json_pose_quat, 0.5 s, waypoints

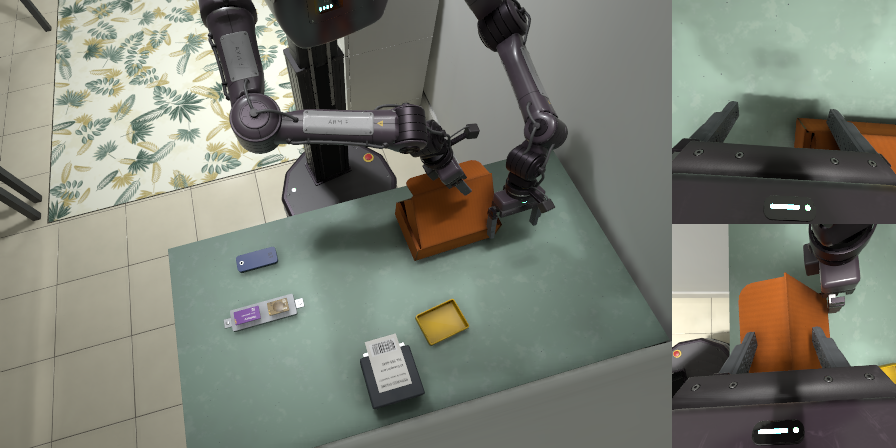R 509 125 187, 18 49 -85, 98 -13 13, 68. L 645 228 70, 34 -5 -94, -15 -99 0, 110. Base. Camera 889 -330 1070, -41 14 -90, 43 90 -6
{"right": {"position": [0.509, 0.125, 0.187], "rotation": [0.126, -0.713, -0.646, -0.243], "gripper": 0.068}, "left": {"position": [0.645, 0.228, 0.070], "rotation": [0.014, 0.982, -0.073, 0.173], "gripper": 0.110}, "base": [0.000, 0.000, 0.000]}

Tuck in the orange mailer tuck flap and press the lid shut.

{"right": {"position": [0.514, 0.120, 0.159], "rotation": [0.124, -0.713, -0.646, -0.242]}, "left": {"rotation": [0.014, 0.982, -0.073, 0.174]}}
